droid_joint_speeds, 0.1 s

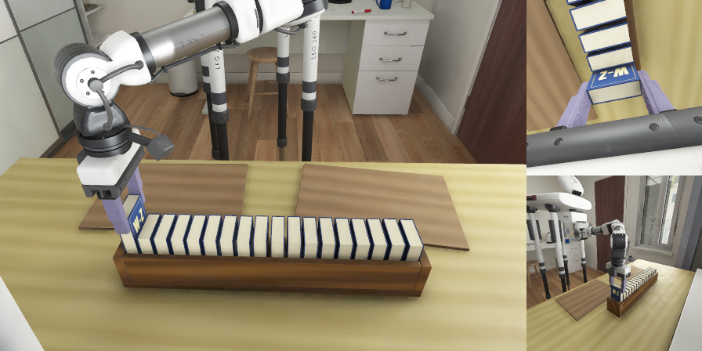R joints 7 103 106 66 72 81 -141, 738 -403 880, 0 0 -100, 95 -32 0, 60. Torso joints 601. Base. Camera 1212 -307 1259, -78 21 -59, 27 96 -2

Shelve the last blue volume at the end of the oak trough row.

[0.01, -0.12, 0.08, 0.01, 0.07, -0.13, -0.02, 0.52, 0.000, 0.000, 0.000, 0.00]
